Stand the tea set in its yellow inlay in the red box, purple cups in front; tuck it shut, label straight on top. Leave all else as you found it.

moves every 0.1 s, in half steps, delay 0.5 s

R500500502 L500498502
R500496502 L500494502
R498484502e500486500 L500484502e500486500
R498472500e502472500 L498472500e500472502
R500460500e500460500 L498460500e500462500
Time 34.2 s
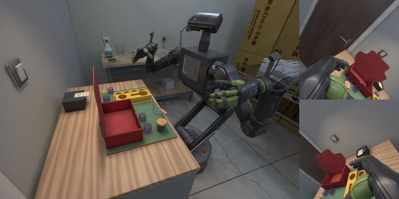C533 R489571480519525405402498480096t515488623i521606624m504606625r487607622l472604602e503625571 L562566369415521548547492588096t515512623i521394624m504394625r487393622l472396602e632627383

R500452502e494454499 L498450502e501452494
R498448502e492450499 L500446502e501450492
R498454502e496456499 L500454502e500456498
R500460502e500460500 L500460502e500462502
R500460502e502462500 L500460502e500462502
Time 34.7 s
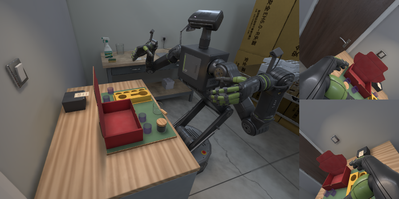C533 R489566480519525405402498480096t515488623i521606624m504606625r487607622l472604602e502621571 L562562369415521548547492588096t515512623i521394624m504394625r487393622l472396602e632624383

R500460502e502460500 L500458502e500460502
R500458502e500458500 L500456502e500458500
R500458502e500460500 L500458502e500460500
R500460502e500460500 L500460502e500462502
R500460502e500462500 L500460502e500462500
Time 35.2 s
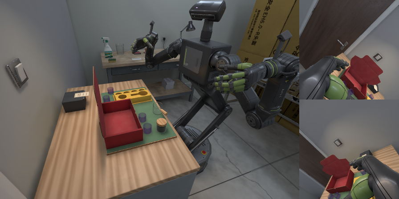C533 R489554480519525405402498480096t515488623i521606624m504606625r487607622l472604602e501609571 L562549369415521548547492588096t515512623i521394624m504394625r487393622l472396602e632611382

R500462502e502464500 L500462502e500462502
R500466502e506466501 L500464502e499466504
R500474502e512474502 L500472502e499474510
R502486502e508486501 Le499486508
hold
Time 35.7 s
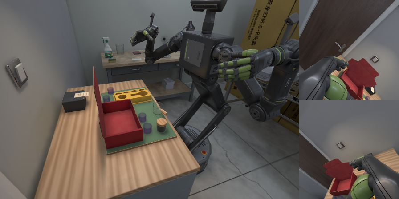C533 R489542480519525405402498480096t515488623i521606624m504606625r487607622l472604602e501597571 L562538369415521548547492588096t515512623i521394624m504394625r487393622l472396602e632600382

hold
L502494502
R500496502
hold
B501503499
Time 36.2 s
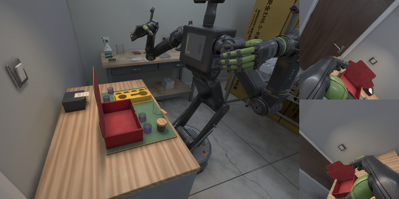C533 R489536480519525405402499480096t515488623i521606624m504606625r487607622l472604602e503590571 L562532369415521548547491588096t515512623i521394624m504394625r487393622l472396602e632592383

B502511497
B505522494
B507532492
B509540490
B511547488
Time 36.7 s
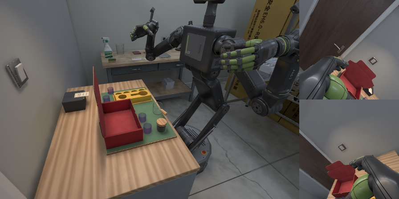C533 R489536480519525405402498480096t515488623i521606624m504606625r487607622l472604602e503590571 L562531369415521548547491588096t515512623i521394624m504394625r487393622l472396602e632592383

B512553487
B513556486
B513557485
B513556485
B512554486
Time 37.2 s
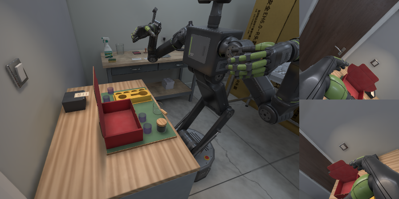C533 R492536467516525405401498483096t515488623i521606624m504606625r487607622l472604602e507589560 L562531354416521550550492586096t515512623i521394624m504394625r487393622l472396602e633592369

B511551487
B510545488
B509537490
B507529493
B504520495
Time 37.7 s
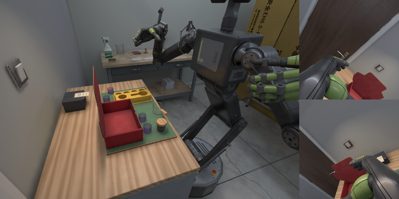C533 R497536441511525404401498489096t515488623i521606624m504606625r487607622l472604602e518590534 L561531325419521555554491583096t515512623i521394624m504394625r487393622l472396602e632592336

B502509498
hold
hold
hold
hold
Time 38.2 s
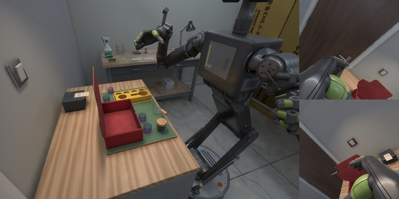C533 R500536424507525404400498492096t515488623i521606624m504606625r487607622l472604602e525590514 L559532305421521558557491581096t515512623i521394624m504394625r487393622l472396602e630592311

hold
hold
hold
hold
hold
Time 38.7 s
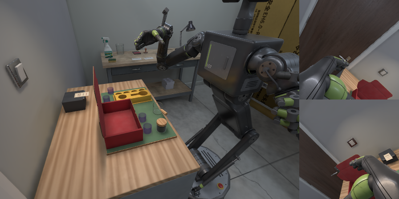C533 R500536424507525403400499493096t515488623i521606624m504606625r487607622l472604602e525590512 L559531305421522558558492581096t515512623i521394624m504394625r487393622l472396602e630592309

Rm500497500
Ri498500500m500480498r500487501l500497502
Ri496500500m500453483r500460494l502476507
Ri495500500m502445459r502439468l506444494
Rm503462455r503450451l507440465
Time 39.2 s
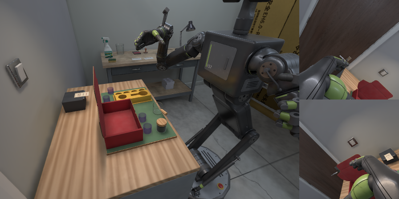C533 R500536423507525404400498492096t515488623i521606624m504606625r487607622l472604602e525590512 L559531304421521558558491581096t515512623i521394624m504394625r487393622l472396602e630592309

Ri498500500m502486468r502477458l504464454
Rr501496479l501492468
Rr500500494l500501486
Rr500500494l501501494
Lm500503500
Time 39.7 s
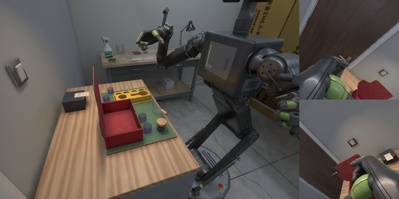C533 R500536423507525403400498492075t515488623i517605624m505550596r488551602l476560604e525590512 L559531304421521558558491581096t515512623i521394624m504394625r487393622l472396602e630592309

Rr500500498 Li498500500m500520498r500513502l500503502
Rr500500499 Li496500500m500547483r501546492l502524507
Li495500500m502555459r502561468l506556494
Lm502538455r502548450l507560465
Li498500500m502514468r502520459l504536454
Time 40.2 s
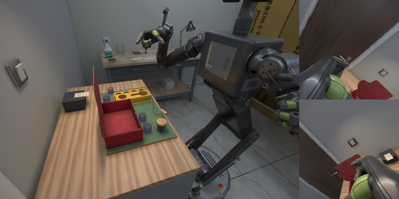C533 R500536423507525403400498492072t515488623i515605624m506544575r490540568l479539560e525590512 L559531304421521558558491581096t515512623i521394624m504394625r487393622l472396602e630592309

Ll501508468
Ll500499486
Rt500502501i500498501 Lt500498501i500502501r500500494l501499494
R502498500498498498500t500512501i500489501 L494504501500504500500t500488501i500511501
R504498499497492495500i500488501 L482510499502508502500i500512501
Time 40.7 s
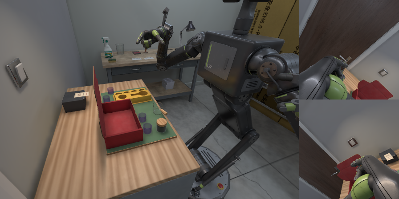C533 R500536423507525403400498492072t515488623i515606624m506544575r490540566l479539559e525590512 L559531304421521558558491581072t515512623i516396624m506455582r490459582l478460584e630592309

R507500495495484493500t500513501i500487500 L460522498504514503500t500487501i500513500
R509502493491478489500i500488500 L440536498504522503500i500512500
R513502492488472484500t500506498i500487500 L422548497504526501500t500494499i500513500
R516502490486468482500t500509499i500487500 L409554497502526498500t500491499i500513500
R516500490485468480500t500511500i500488500 L406556497499524496500t500490500i500512500
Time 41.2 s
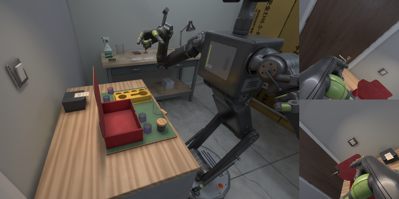C533 R500536423509524403400499491062t515493624i515597626m506544575r490540566l479539559e525590512 L558532304423521560559491580062t515507624i515403626m506456575r490460567l479461559e630592309

R517498492485468478500t500512500i500495500 L406558497495520493500t500490500i500512500
R517498494485468476500t500510500i500496500 L405556499489512490500t500490500i500505500
R517498496484470473500t500501500i500499500 L407554499485506490500t500491500i500505500e454482481
R516496500484472471500t501509498i501485497m500500498r500501498l500500499 L409554499482502487500t500490500e450482483
R516494502484474471500t500503500i500498500m500499500r500501500l500500501 L409554501478498487500t500495499i500509498m500500499
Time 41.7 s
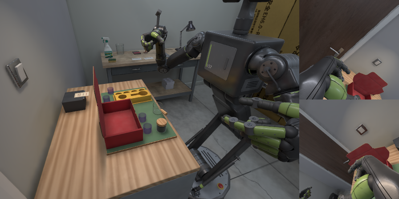C533 R505536420535512407406511466037t515509624i515577625m506544575r490540566l479539559e527594509 L538544303438519576576489565037t515491624i515423625m506456575r490460566l479461559e625594309

R514494502484476469500t499503500l500500501 L409552501474492486500t500499500i500501500m500501500
R512494504484476469500t500509499i500494499m500500499r500500499l500499500 L409552501472488486500t500492498i500507498m500500499
R509492505482478467500t500499500i499502500m500501500r500499500 L413550502469484488500t499500500i500496501m500500501
R505492507485480466500t500499501 L417546502469484488500t500499501
R503494506485482466500m500500501r500500501 L431538502473486490500t500502501i499495501
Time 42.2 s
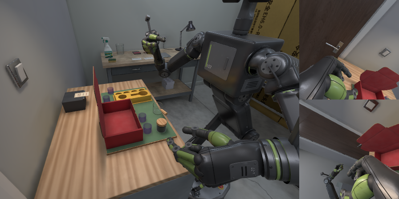C533 R510534419559487421425526439018t516522624i516566624m506544573r490540565l479539559e528599502 L512561302448534578581489558017t515476625i516433625m506456574r490460566l479461559e613590304

R503494506485484464500l500501501 L447528503479488493500
R501492506487486462500 L465516503484490496500
R497492508487486462500 L482508501490494499500
R495494507487488462500 L494502501
R493496507487490462500e527520482 L500498502
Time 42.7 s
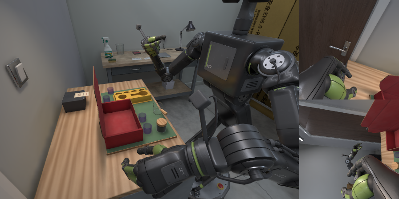C533 R512531420565456438449535421018t515523624i515569625m506544574r490540566l479538559e532605496 L488577302448560561573495568014t515474625i516433625m506456575r490460566l479461559e598586303

R489498507489492460500e529518484 L502496502500498500500
R487500506491492460500
R485500506492494458500 L502498502
R483502508492496458500
R481506507492498458500
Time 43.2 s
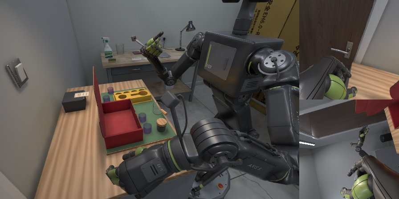C533 R510529422550427453474539412019t515523625i515570625m506544574r490540567l478539560e538611491 L481581302446567552569500572014t515474624i515433625m506456575r490460566l479461559e591586305

R479508505494498459500
R479510505496498457500
R477510507496500457500
R477514507496502459500
R477516505498502459500
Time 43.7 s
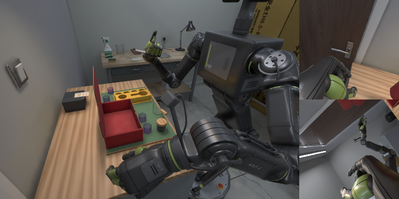C533 R504529424519410462494538408019t515523625i515570625m506544574r490540567l478539560e546615490 L481581302446567551569500572014t515474624i515433625m506456575r490460566l479461559e591586305

R477518505500504458500
R475520505500504458500
R475524505500504458500
R477526505502504458500
R481522505501504464500
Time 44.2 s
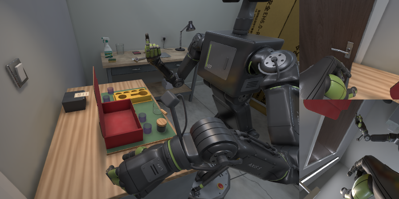C533 R496532425482408465509534406019t515523625i515570625m506544574r490540567l478539560e552616495 L481581302446567551569500572014t515474624i515433625m506456575r490460566l479461559e591586305

R487516506502504474500e478442568
R491512505501502480500e487464537
R494510501501500482500e501504496
R492514501501502478500e519546454
R483524504502506468500
